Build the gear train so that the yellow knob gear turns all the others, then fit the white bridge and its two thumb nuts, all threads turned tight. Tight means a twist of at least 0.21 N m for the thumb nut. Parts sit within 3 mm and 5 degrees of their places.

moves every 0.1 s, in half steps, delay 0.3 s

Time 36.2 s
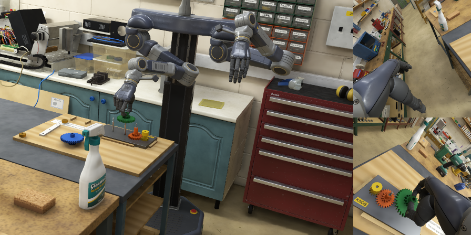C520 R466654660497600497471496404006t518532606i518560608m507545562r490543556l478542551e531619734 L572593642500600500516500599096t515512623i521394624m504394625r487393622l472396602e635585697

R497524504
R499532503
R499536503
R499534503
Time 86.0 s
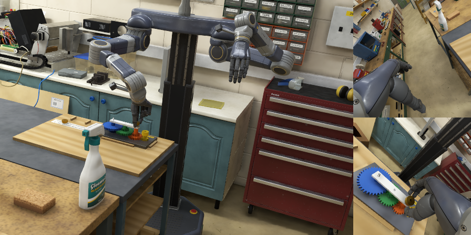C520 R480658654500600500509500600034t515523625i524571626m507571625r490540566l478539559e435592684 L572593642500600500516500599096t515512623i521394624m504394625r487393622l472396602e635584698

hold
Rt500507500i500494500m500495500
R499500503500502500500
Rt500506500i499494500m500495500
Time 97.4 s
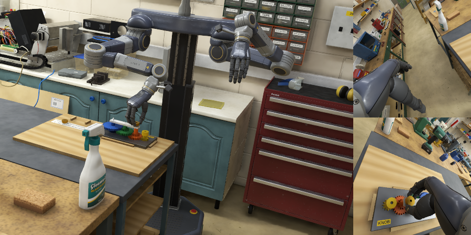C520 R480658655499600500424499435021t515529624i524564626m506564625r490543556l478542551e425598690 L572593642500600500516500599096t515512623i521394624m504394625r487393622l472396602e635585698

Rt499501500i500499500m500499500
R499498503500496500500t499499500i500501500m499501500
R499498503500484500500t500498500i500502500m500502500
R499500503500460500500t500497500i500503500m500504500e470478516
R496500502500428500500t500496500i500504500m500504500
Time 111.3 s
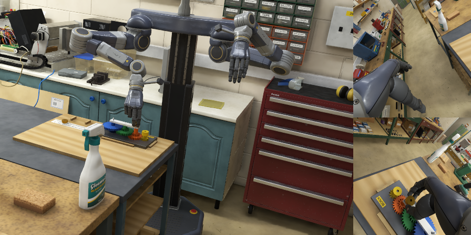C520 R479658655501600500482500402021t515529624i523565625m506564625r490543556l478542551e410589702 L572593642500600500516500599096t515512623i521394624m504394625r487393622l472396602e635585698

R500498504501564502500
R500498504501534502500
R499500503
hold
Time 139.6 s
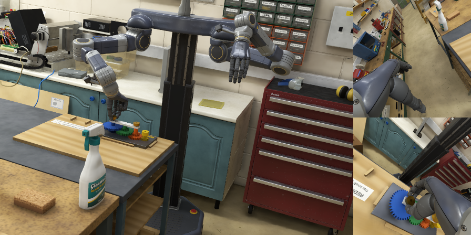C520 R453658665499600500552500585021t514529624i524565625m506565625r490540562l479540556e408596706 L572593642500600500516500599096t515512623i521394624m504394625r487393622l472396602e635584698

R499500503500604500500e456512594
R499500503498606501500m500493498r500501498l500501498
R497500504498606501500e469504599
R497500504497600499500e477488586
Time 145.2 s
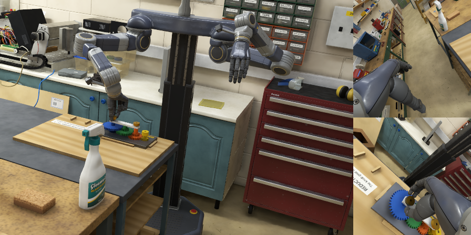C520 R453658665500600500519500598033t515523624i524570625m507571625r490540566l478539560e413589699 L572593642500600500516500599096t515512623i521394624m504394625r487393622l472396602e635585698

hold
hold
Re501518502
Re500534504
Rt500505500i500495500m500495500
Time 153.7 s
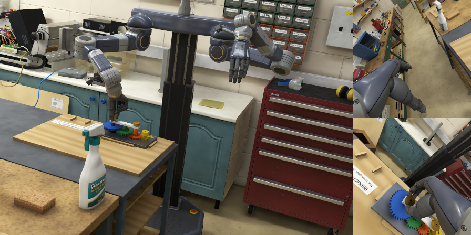C520 R453658665500600500519500598023t515528625i524565626m506565626r490541566l478539559e413591699 L572593642500600500516500599096t515512623i521394624m504394625r487393622l472396602e635585698

R497498504500568500500r500500497
R497498504500594500500t503511497m500494498l500500498e454512557
R497498504499604498500t503513497i499493498m499493497r500500497l500500498
R497498504499604498500t504514496i498492498m499492497l500500498
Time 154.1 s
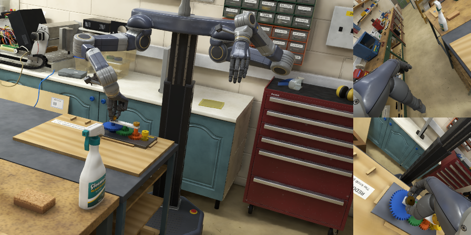C520 R453658665499600500555500583021t514529624i524564625m507565625r490540561l479540555e409592704 L572593642500600500516500599096t515512623i521394624m504394625r487393622l472396602e635584698

R499498503499604498500r500501497l500501498
R499498503499606498500l500501498e460510597
R499498503500606500500
R499498503498602501500i499491497r499501499l500501499e474478585
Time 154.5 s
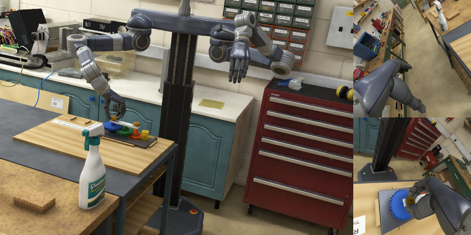C520 R453658665500600500596500528021t514529624i524564626m506565625r490541558l479540553e398596723 L572593642500600500516500599096t515512623i521394624m504394625r487393622l472396602e635585698

R499498503497592499500
R499500503497582499500e487452548
R499500503498574501500t502513497r500501499
R499498503500564500500
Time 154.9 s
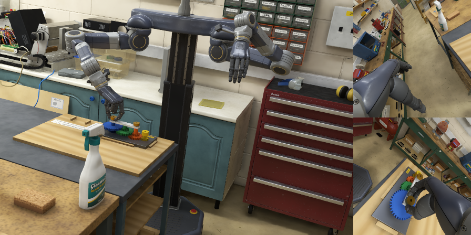C520 R453658665500600500585500447020t515529624i524564625m506564625r490542557l478542551e392592741 L572593642500600500516500599096t515512623i521394624m504394625r487393622l472396602e635584698

R499498503500556500500e503464496
R500500504500552500500
R500500504500558500500
R500500504500566500500
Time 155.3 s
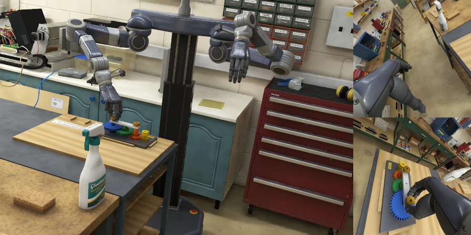C520 R453658665500600500555500416020t515529624i524564625m506564625r490543556l478542551e392581744 L572593642500600500516500599096t515512623i521394624m504394625r487393622l472396602e635584698

R499500503500572500500
R499500503500582500500
R501498502500596500500e528582425
R500498500500604500500
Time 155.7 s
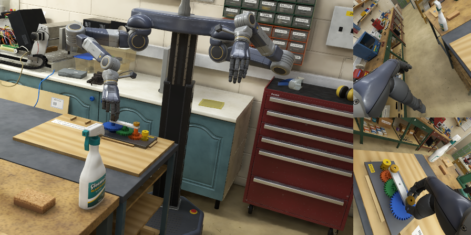C520 R453658665500600500510500400020t515529624i524564625m506564625r490543556l478542551e392592743 L572593642500600500516500599096t515512623i521394624m504394625r487393622l472396602e635584698

R500500500500606500500e558568390
R501498502501596502500e560546398
R501498502501578502500e548508415
R499500503501550502500e529486444
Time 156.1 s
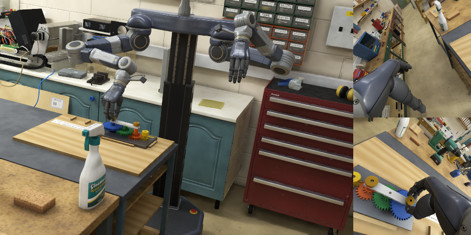C520 R453658665501600499438500421020t515529624i524564625m506564625r490543556l478542551e400609725 L572593642500600500516500599096t515512623i521394624m504394625r487393622l472396602e635584698

R499498503501520502500
hold
R499498503500500500500
hold
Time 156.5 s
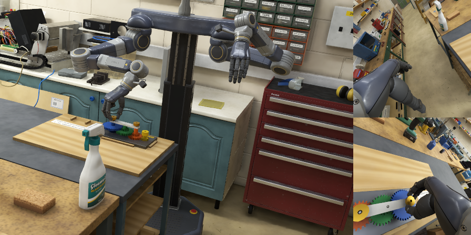C520 R453658665500600500413500451020t515529624i524564625m506564625r490543556l478542551e407610713 L572593642500600500516500599096t515512623i521394624m504394625r487393622l472396602e635584698

Re503508501
Re505524506
Re508536512
Rt501509498i499495499m500497499e510534511
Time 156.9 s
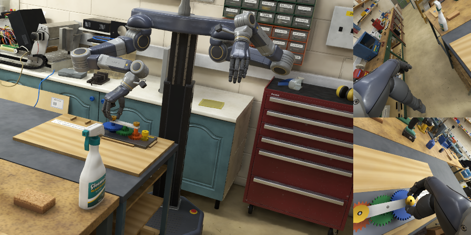C520 R453658665500600500413500451020t515529624i524563625m506564625r490543556l478542551e407610713 L572593642500600500516500599096t515512623i521394624m504394625r487393622l472396602e635584698

R499498503500502500500t500501500i500499500m500499500e508526507
R499498503500496500500t500499500i500501500m500501500e503514507
R499500503500482500500t500498500i500502500m500502500e489498514
R499500503500460500500t500497500i500504500m500504500
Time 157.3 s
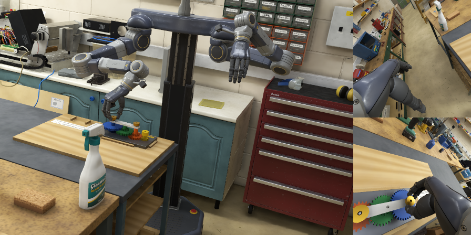C520 R453658665500600500413500451022t514528625i525564626m506564625r490543556l478542551e409617715 L572593642500600500516500599096t515512623i521394624m504394625r487393622l472396602e635584698

R499500503500428500500t500495500i500505500m500505500r500499501l500499501e447458561
R499498503500404500500t500497500r500497503l500500503
R498498505500396500500i499502500r500498506l500499504e440434606
R498500505499396498500t501500500m501501500
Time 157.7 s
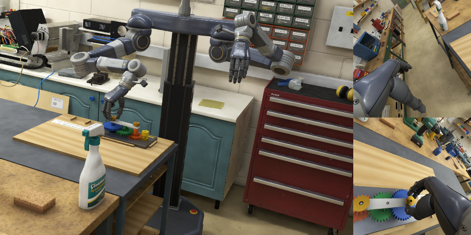C520 R453658665500600500433500426030t514524625i525568626m506568625r490542556l478542551e403613722 L572593642500600500516500599096t515512623i521394624m504394625r487393622l472396602e635585698

R500500504499402498500r500500503l501497504e467418580
R501498502499410498500r500500502l501498503
R500498500499424498500r500500502l501499503
R499498498499438498500r500500502
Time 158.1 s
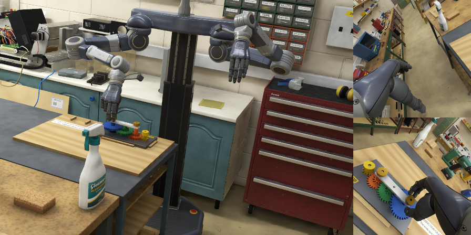C520 R453659666499600501504501400033t515523625i524570626m506571625r490540562l478540556e392597743 L571593642500600500516500599096t515512623i521394624m504394625r487393622l472396602e635585698

R497498499499444498500r500500502
R497496499497446499500r500500502l500500501
R498498501498442501500e500548500
R501500502500434500500
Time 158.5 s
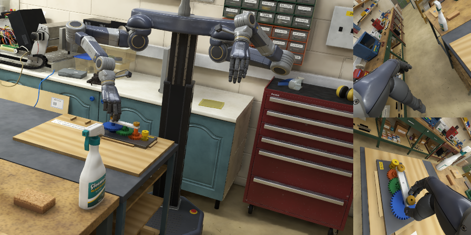C520 R453659665500600500553501415033t515523625i524570626m507571625r490540565l479539559e392582744 L572593642500600500516500599096t515512623i521394624m504394625r487393622l472396602e635584698

R501498502499430498500e506552475
R501498502500418500500
R503498501501402502500e519530424
R503500501500394500500
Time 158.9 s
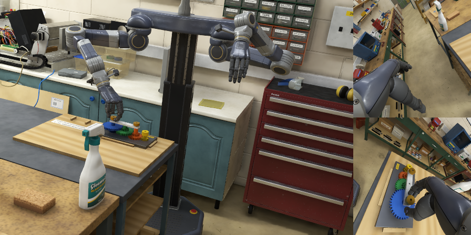C520 R453658665500600500586500449033t515523625i524570626m507571625r490540566l478539560e392592742 L571593642500600500516500599096t515512623i521394624m504394625r487393622l472396602e635585698

R503500501500394500500e535504401
R501500502501394502500
R501498502499394503500e549486403
R501498502498394501500
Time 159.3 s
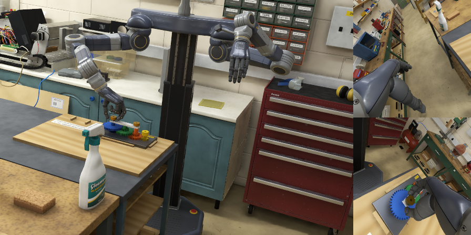C520 R453658665501600500597499524033t515523625i524570626m507571625r490540566l479539560e397597724 L571593642500600500516500599096t515512623i521394624m504394625r487393622l472396602e635585698

R499498503499396503500e555480421
R501500502501412502500
R501500502501432502500e538476455
R499500503500460500500
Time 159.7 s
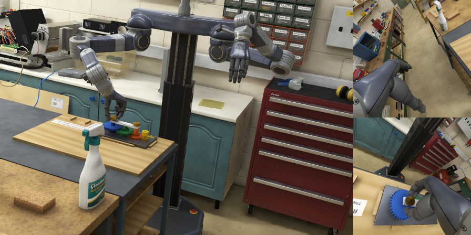C520 R453658665500600499550500587033t515523625i524570626m507571625r490540566l479539560e408593705 L572593642500600500516500599096t515512623i521394624m504394625r487393622l472396602e635585698

R499498503500486500500
R499500503
hold
Rt500505500i500496500m500496500
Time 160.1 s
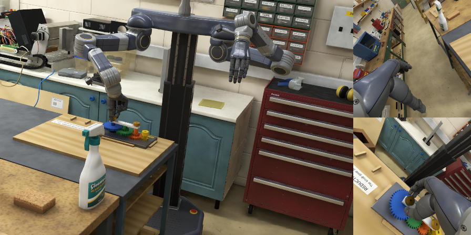C520 R453658665500600500519500598033t515523625i524570626m507571625r490540566l479539560e413590700 L572593642500600500516500599096t515512623i521394624m504394625r487393622l472396602e635584698

Rt500506500i500494500m500495500
Rt500506500i500494500m500495500
Rt500506500i500494500m500495500
Rt500501500i500499500m500494500
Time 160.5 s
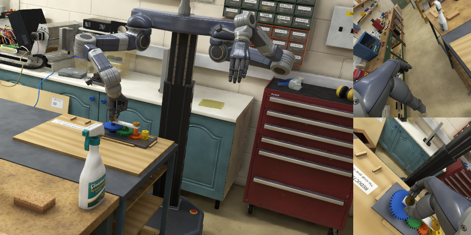C520 R453658665500600500519500598026t515526625i524567626m507567625r490540566l479539560e413590699 L572593642500600500516500599096t515512623i521394624m504394625r487393622l472396602e635584698

Rt500506498i499496499m500498499r500500499
R498500501498502501500t501511497i499494498m499496498r500500497l501500498
R498500501498514501500t501512496
R499498503500530500500t501511497m500495498r500500497l501501497e488502512
R499500503500560500500t501510497r500500497
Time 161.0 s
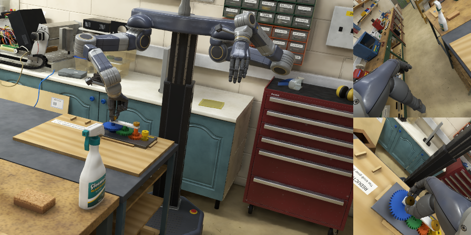C520 R453658665500600500520500598021t515529625i524565626m506565626r490540565l479539559e413590700 L572593642500600500516500599096t515512623i521394624m504394625r487393622l472396602e635584698

R497500504500590500500r500500497l501500497e455512555
R497498504499602498500r500500497l500500498
R497498504499604498500t502511497i499493498r500500497l500500498e449512580
R499500503499604498500t503513497m499494498r500501497l500500498
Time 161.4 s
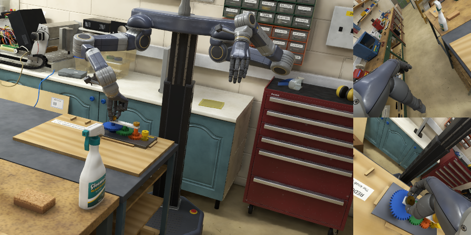C520 R453658665499600500552501586021t515529624i524565626m507565625r490540562l479540556e406592707 L572593642500600500516500599096t515512623i521394624m504394625r487393622l472396602e635585698

R499500503498606501500t503514496i498492498m499493497l500501498e458504593
R499500503498606501500l500501498e463492595
R499500503497604499500r500501499e472478586
R499498503497594499500l500501499
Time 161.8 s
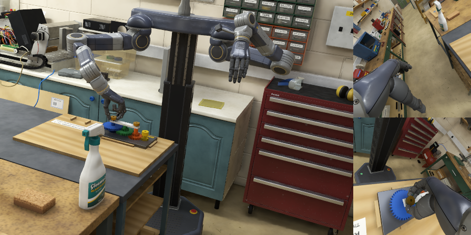C520 R453658665500600500597500522020t515529624i524564626m506565625r490540558l479540553e396594726 L572593642500600500516500599096t515512623i521394624m504394625r487393622l472396602e635584698

R499500503500584500500e489440543
R499500503500574500500i499491497r499501499l500501499e501414511
R499500503498560501500
R499500503498548501500e511430486
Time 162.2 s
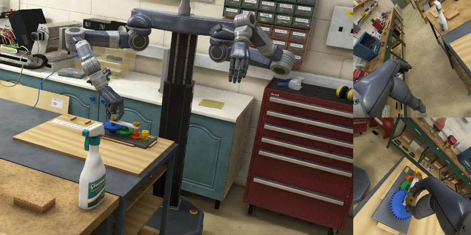C520 R453658665500600500586500450020t515530624i524565626m506565625r490541557l478541552e392586741 L572593642500600500516500599096t515512623i521394624m504394625r487393622l472396602e635585698

R499500503500544500500e506462490
R499500503500544500500
R500500504500548500500
R500500504500560500500
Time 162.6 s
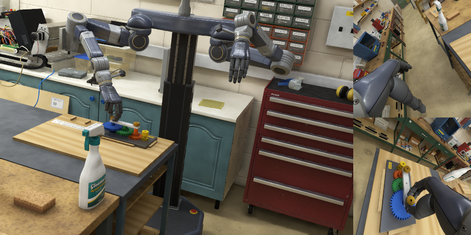C520 R453658665499600500557500418020t515530624i524565625m506565625r490542556l478542551e394571740 L572593642500600500516500599096t515512623i521394624m504394625r487393622l472396602e635584698

R499500503499572498500
R498500501500582500500
R500500500500594500500e522586430
R500498500500604500500
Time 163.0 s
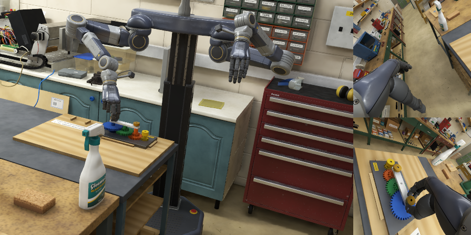C520 R453659666500600500519500402020t515530624i524565625m506565625r490542556l478542551e392585741 L572593642500600500516500599096t515512623i521394624m504394625r487393622l472396602e635585698

R500498500500606500500e555572392
R500500500499598503500
R499500503501580502500e553528420
R499498503500552500500e534496446
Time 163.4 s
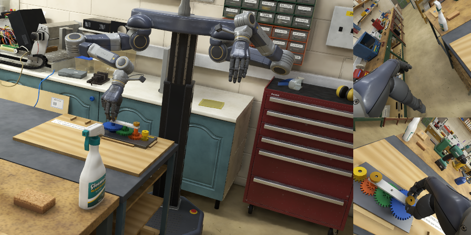C520 R453658665501600500449500414020t515529624i524564625m506564625r490542556l478542551e399603723 L572593642500600500516500599096t515512623i521394624m504394625r487393622l472396602e635584698

R499498503501524502500t502512497i498494498m501496498r500501500
Rt502510498i498495499m501497499
hold
hold
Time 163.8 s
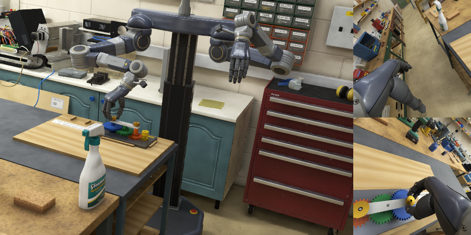C520 R453658665500600499413499450020t515529624i524564625m506564625r490542556l478542551e407606711 L572593642500600500516500599096t515512623i521394624m504394625r487393622l472396602e635584698

hold
Re501518506
Re503534512
Rt501507498i499495499m500497499e506538513
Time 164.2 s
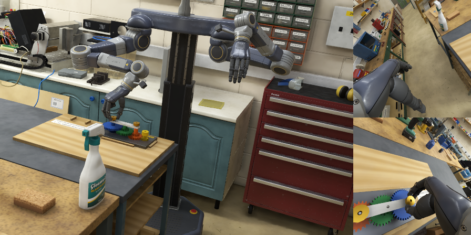C520 R453658665499600500413499451021t515529624i523565626m507565625r490543556l478542551e407606711 L572593642500600500516500599096t515512623i521394624m504394625r487393622l472396602e635584698

Rt500502500i500499500m500499500e507530510
R499500503500498500500t500499500i500501500m500501500
R499500503500486500500t500498500i500502500m500502500
R499500503500466500500t500497500i500504500m500504500
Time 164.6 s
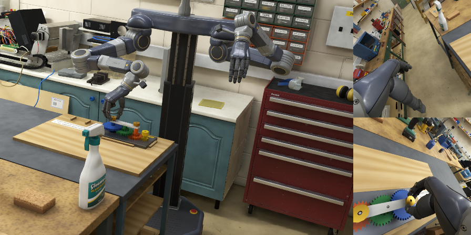C520 R453658665499600500413499451022t515528624i523565626m507565625r490543556l478542551e408614713 L572593642500600500516500599096t515512623i521394624m504394625r487393622l472396602e635584698

R498498501499434498500t500496500i500505500m500505500
R499498503499406498500r500498504l500499501
R498498505500396500500r500499504l501498505e439434604
R500500504500396500500r500499507l500499504
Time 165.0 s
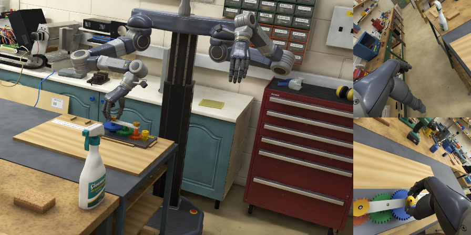C520 R453659665500600500424500435028t515525625i524568626m507568625r490543556l478542551e402610721 L572593642500600500516500599096t515512623i521394624m504394625r487393622l472396602e635584698

R502500504500402500500r500499505l500499503e465416581
R501498502499408498500r500499505l501499504
R500498500499422498500r500500502l501499504
R497496499499440498500r500500502
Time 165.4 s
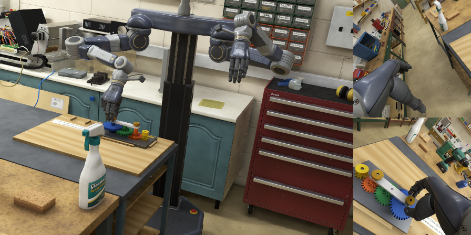C520 R453659666499600501491501400033t515523625i524571626m507571625r490541562l478540555e392594740 L571593642500600500516500599096t515512623i521394624m504394625r487393622l472396602e635585698

R500496500499448498500i500499499
R501498502499452498500i501497499l500500501
R502498504500450500500i501496499e494540510
R501498502500442500500i500499500e491600518
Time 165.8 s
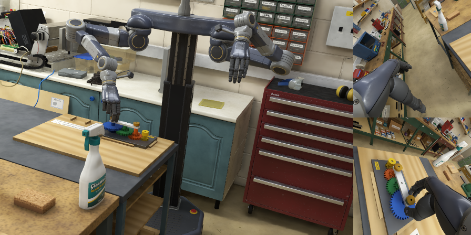C520 R453659665499600500544501410035t515523625i523574626m507571625r490540566l479539559e392576742 L571593642500600500516500599096t515512623i521394624m504394625r487393622l472396602e635585698

R501500502499436498500e502616504
R501500502500430500500
R501500502501416502500
R500500500500400500500
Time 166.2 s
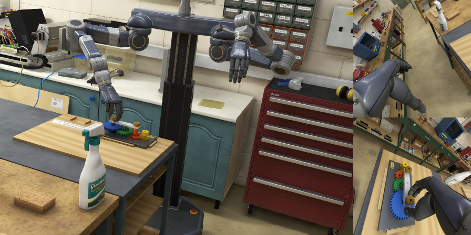C520 R453658665500600500576500436033t515523625i524570625m507571625r490540566l478539560e392592744 L572593642500600500516500599096t515512623i521394624m504394625r487393622l472396602e635585698

R503498501500394500500e529512407
R501498502499394503500
R501500502499394503500e543486400
R501500502501394502500e547470404
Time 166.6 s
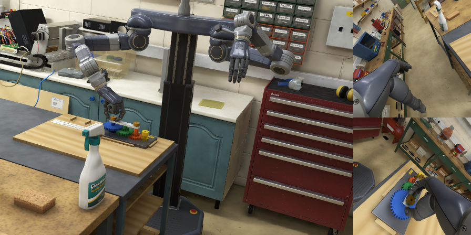C520 R453659665500600500600500498033t515523625i524570625m507571625r490540566l478539560e396599729 L571593642500600500516500599096t515512623i521394624m504394625r487393622l472396602e635584698

R499498503501394502500e553468411
R501498502501398502500
R501498502500414500500e546482443
R499500503500436500500e534472460
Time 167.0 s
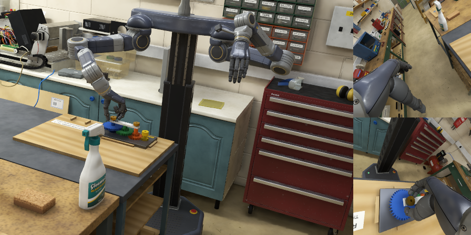C520 R453659665500600500570500571033t515523625i524570625m507571625r490540566l478539560e406595708 L572593642500600500516500599096t515512623i521394624m504394625r487393622l472396602e635585698

R498500501498466501500
hold
R499498503
hold
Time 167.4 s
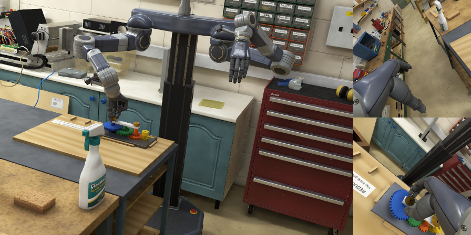C520 R453658665500600500519500598033t515523625i524570625m507571625r490540566l478539560e413590700 L572593642500600500516500599096t515512623i521394624m504394625r487393622l472396602e635585698

Rt500506500i500495500m500495500
hold
Rt500506500i500495500m500495500
R499500503t500505500i500499500m500495500
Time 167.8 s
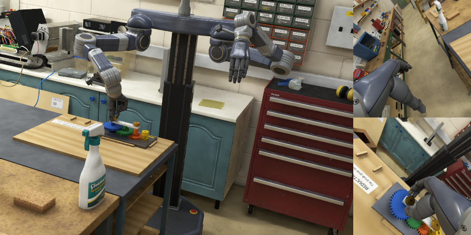C520 R453658665500600499518501598033t515523625i524570625m507571625r490540566l478539560e413590700 L572593642500600500516500599096t515512623i521394624m504394625r487393622l472396602e635585698

Rt500504499i500498499m499498499r500500499
Rt501509497i499495499m499496498r500500497l500500498
R499500503500504500500t501515495i499493498m499494497l501500497
R499498503503518501500r500500497
R500498504503536501500i499493498m500493498r500500497l501501497
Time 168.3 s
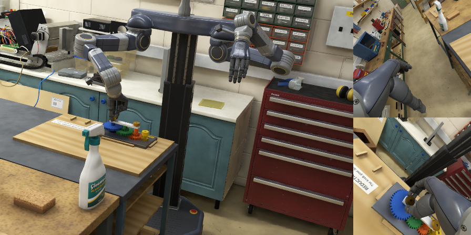C520 R453658665500600499518501598023t515528625i524566625m506566626r490540566l478539560e413590700 L572593642500600500516500599096t515512623i521394624m504394625r487393622l472396602e635585698

R500498504500566500500r500500497e470508534
R500498504497592499500r500500497l500500498
R500498504497604499500r500500497l500500498e447514574
R500498504500606500500
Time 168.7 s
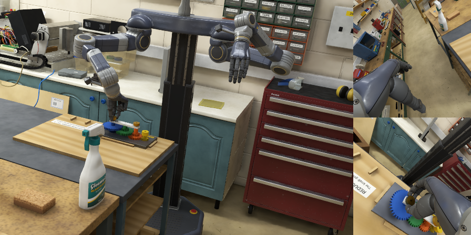C520 R453658665499600501547500588021t514530624i524565625m506565625r490540561l479540555e409592704 L572593642500600500516500599096t515512623i521394624m504394625r487393622l472396602e635584698

R500498504500604500500t503514496r500501497l500501498e454506589
R499498503500604500500
R499500503500606500500e466490591
R500500504498602501500r500501499l500501499
